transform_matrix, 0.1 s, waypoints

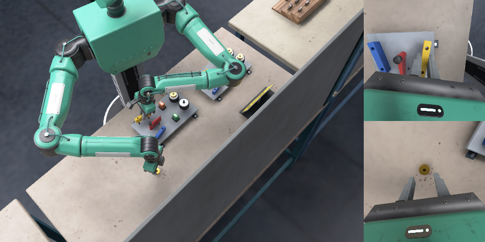R 601 -143 922, 1 1 -100, -70 71 0, 43. L 351 -83 939, 2 -27 -96, -100 -7 0, 13. Camera 1210 -255 2420, -44 19 -88, 48 87 -6
right matrix: -0.714 -0.700 0.009 0.601 -0.700 0.714 0.008 -0.143 -0.012 0.000 -1.000 0.922; gripper: 0.043
left matrix: 0.066 -0.998 0.017 0.351 -0.962 -0.068 -0.266 -0.083 0.267 0.002 -0.964 0.939; gripper: 0.013

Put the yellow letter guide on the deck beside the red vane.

right matrix: -0.714 -0.700 0.009 0.601 -0.700 0.714 0.006 -0.143 -0.011 -0.002 -1.000 0.922
left matrix: 0.066 -0.998 0.017 0.351 -0.962 -0.068 -0.266 -0.083 0.267 0.002 -0.964 0.931; gripper: 0.000
